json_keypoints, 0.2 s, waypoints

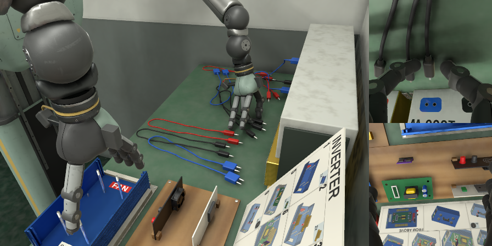R 474 -281 215, 0 0 -100, 0 100 0, 126, tips 0 -75 145, 23 74 147, 0 74 147, -23 74 147. L 599 288 20, 31 -16 -94, 32 95 -6, 22, tips 0 21 145, 23 -102 130, 0 -19 147, -23 -103 129. Base. Camera 759 -522 567, -38 73 -57, 91 42 -7
{"right": {"points": [474.2, -281.1, 335.2, 473.9, -354.2, 215.3, 473.9, -208.1, 215.2], "thumb": [0.0, -75.3, 145.1], "index": [23.0, 73.7, 146.7], "middle": [0.0, 73.7, 146.7], "ring": [-23.0, 73.7, 146.7]}, "left": {"points": [561.1, 307.4, 132.3, 605.5, 308.0, 18.9, 591.9, 267.9, 21.3], "thumb": [0.0, 20.9, 145.0], "index": [23.0, -101.6, 130.1], "middle": [0.0, -19.1, 146.5], "ring": [-23.0, -103.1, 128.6]}, "base": [0.0, 0.0, 0.000]}

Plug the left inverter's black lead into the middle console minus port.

{"right": {"points": [474.2, -281.0, 334.9, 473.9, -354.1, 215.0, 474.0, -208.0, 214.9]}, "left": {"points": [564.0, 307.1, 132.4, 604.4, 296.3, 19.5, 598.1, 277.4, 20.8], "thumb": [0.0, 12.7, 145.0], "index": [23.0, -103.6, 128.2], "middle": [0.0, -10.3, 146.6], "ring": [-23.0, -103.0, 128.7]}}
